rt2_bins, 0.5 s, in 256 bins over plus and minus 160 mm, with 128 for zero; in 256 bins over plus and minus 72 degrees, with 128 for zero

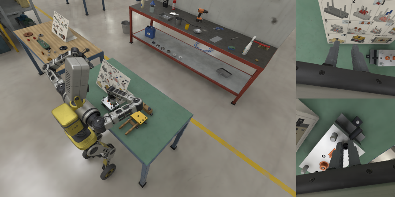R 326 -1 945, 1 0 -100, -57 -82 -1, 12. L 389 358 1170, 49 -10 -87, -21 -98 0, 28. Base. Camera -158 -758 2108, 51 39 -77, 67 -74 7

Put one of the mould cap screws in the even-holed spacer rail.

0 128 128 128 128 128 76 193 128 128 128 128 128 128 191 128 128 128
